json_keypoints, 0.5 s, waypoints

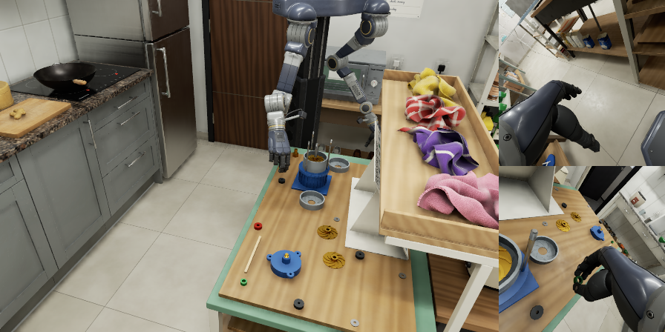R 479 -525 936, 0 -1 -100, 95 -32 0, 11, tips 15 32 125, 24 57 126, 6 58 126, -10 41 60, -21 41 54. L 190 288 669, 0 0 -100, -96 -29 0, 96, tips 15 12 123, 21 -106 124, 4 -106 125, -13 -107 122, -28 -104 102. Base. Camera 1428 -1170 1655, -75 40 -53, 46 89 2
{"right": {"points": [478.5, -524.6, 1056.0, 463.9, -520.2, 935.9, 493.4, -530.2, 936.0], "thumb": [15.2, 31.8, 124.7], "index": [23.6, 57.4, 125.7], "middle": [5.7, 58.4, 125.6], "ring": [-9.7, 41.1, 59.7], "little": [-21.3, 40.6, 54.1]}, "left": {"points": [190.5, 288.3, 789.0, 135.0, 271.2, 669.0, 245.8, 305.3, 669.0], "thumb": [15.0, 12.0, 123.1], "index": [21.1, -105.7, 124.2], "middle": [4.0, -106.2, 125.3], "ring": [-12.6, -106.9, 121.5], "little": [-28.2, -104.4, 102.2]}, "base": [0.0, 0.0, 0.000]}

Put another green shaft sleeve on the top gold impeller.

{"right": {"points": [478.7, -472.5, 1163.3, 468.7, -468.8, 1043.3, 486.0, -478.7, 1043.2], "thumb": [14.8, 37.8, 123.0], "index": [23.2, 54.6, 124.8], "middle": [5.6, 55.8, 124.5], "ring": [-9.8, 41.3, 59.6], "little": [-20.9, 40.6, 53.9]}, "left": {"points": [190.5, 288.3, 789.1, 135.1, 271.0, 669.1, 246.0, 305.2, 669.1]}, "base": [-0.1, -0.1, 0.000]}
